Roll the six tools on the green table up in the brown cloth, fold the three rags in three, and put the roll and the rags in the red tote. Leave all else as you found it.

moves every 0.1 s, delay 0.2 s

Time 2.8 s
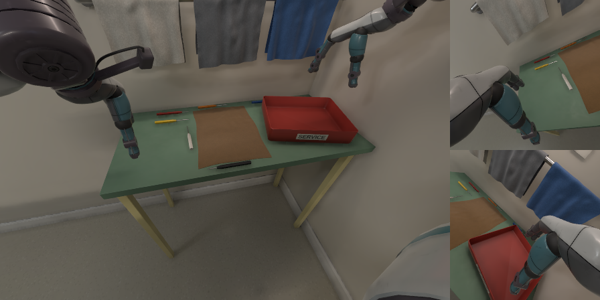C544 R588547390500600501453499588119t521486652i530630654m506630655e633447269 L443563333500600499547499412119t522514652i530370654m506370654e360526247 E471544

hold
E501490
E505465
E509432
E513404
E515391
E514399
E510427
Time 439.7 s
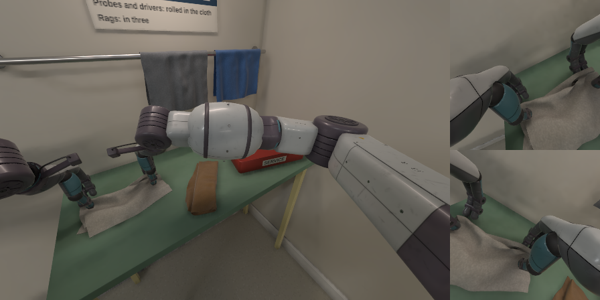C533 R438598364496600497444500583029t521534653i530583654m505583655e571552344 L400598337513599508556500417028t521466653i530418654m506417654e338544217 E483533

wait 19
R500498500 L500499500
R500496500 L500497500
R500492500 L500493500
R500489499 L500491500
R500486500 L500488500e499493499
R500485500 L500487499
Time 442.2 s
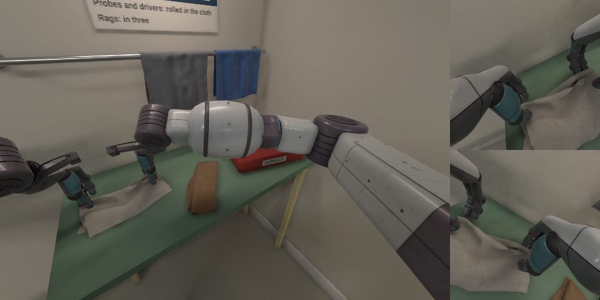C533 R438596364496600497444500583030t521533653i530583654m505583655e571552344 L400596337513599508556500417029t521467653i530417654m506417654e338544217 E483533

R500486499 L501487498
R501489498501499500500e502491501 L503490496501500500500
R503493496501498501500 L505492494501500501500
R506495495502497501500 L506495491501500502500
R507498494502496502500 L509497488502500502500
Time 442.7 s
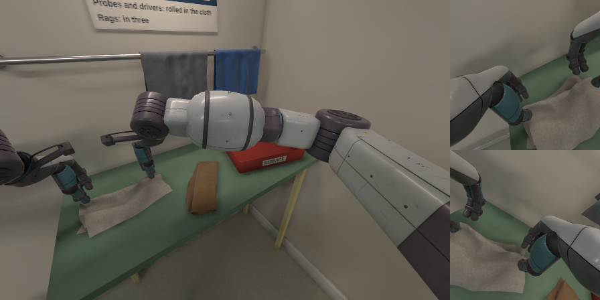C533 R438588363495600498443499582030t521533653i530583654m505583655e571547345 L401589336513599509556501417029t521467653i530417654m506417654e338541216 E483533

R508500493502496502500 L510499486502500502500
R508502491502496502500 L511500485502500502500
R508501492502496502500 L511499485502500502500e499497494
R508502493502496502500 L510500485502500502500
R507501492502496502500 L510500487502500502500
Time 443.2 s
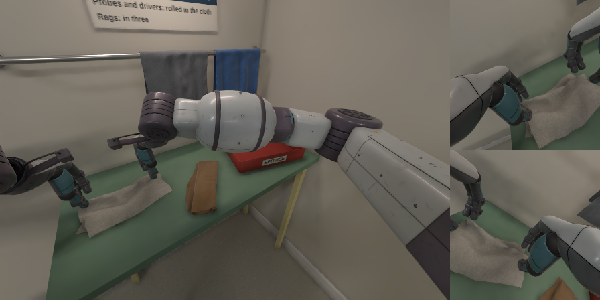C533 R442588359492600501438494578030t521533653i530583654m505583655e578548344 L405588329509599513556506417029t521467653i530417654m506417654e338541213 E483533

R506502494502497501500 L508501489501500502500
R504501496501498501500 L506500492501500501500
R502501498 L503500495
R501500499500499500500
L501500499
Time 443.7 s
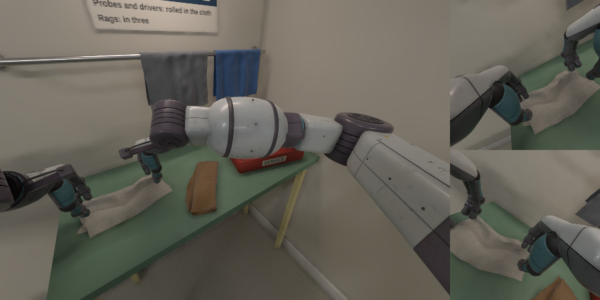C533 R444589356489599504434490575030t521533653i530583654m505583655e583550343 L409589324506598516556510418029t521467653i530417654m506417654e337542212 E483533

hold
hold
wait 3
L499501500
hold
hold
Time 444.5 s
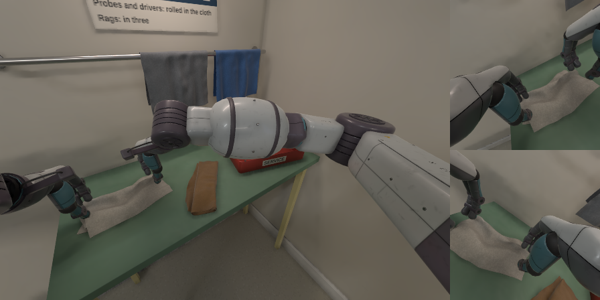C533 R445589356489599504433490574030t521533653i530583654m505583655e583550343 L409589323506599516556510418029t521467653i530417654m506417654e337542212 E483533

hold
R501502500500500501500 L501501500500500501500
R501503500 L501503500
R502505500501499502500 L502506500501499502500
R502507500501498503500 L503507499502498503500
R502510501501498504500 L504509499502497504500
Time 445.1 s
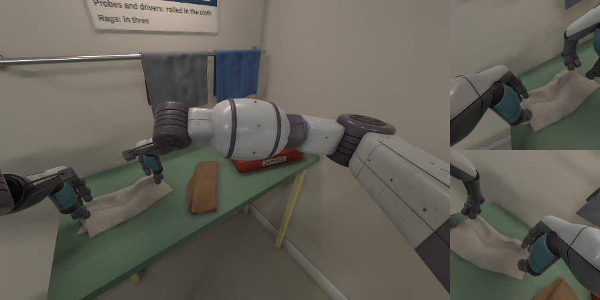C533 R445589356488599504434489574030t521533653i530583654m505583655e584551342 L409590323505599516556511418029t521467653i530417654m506417654e338542213 E483533

R503511501501498504500 L505511499502497504500
R503511501501498504500 L505512499501497504500
R503512501501498504500e512509496 L504512499501497504500e502503513
R503511501501498504500e511508496 L504512499502497504500
R503511501501498504500e510511495 L504511499502497504500
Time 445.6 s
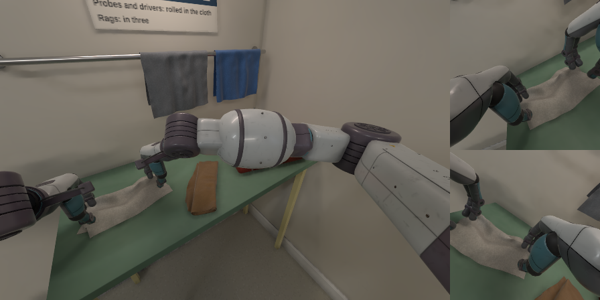C533 R446595357482598506432483571030t521533653i530583654m505583655e590557340 L411595323498598519559517421029t521467653i530417654m506417654e339545218 E483533

R502510501501499504500e509511495 L504510499501498503500
R501509500501499503500e506507497 L503509499500498502500
R501508500 L502508500
R500507500 L501507500
R500505501 L500505500
